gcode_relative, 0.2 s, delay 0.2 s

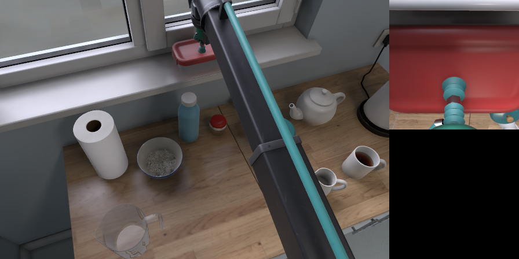R 115 1089 1173, 0 1 -100, 97 24 0, 0. Camera -149 450 1743, 21 53 -82, 94 -34 2

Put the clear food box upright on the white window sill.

G91 G1 X0.0 Y0.2 Z-0.9 A0.0 B0.0 C0.0 S40.0
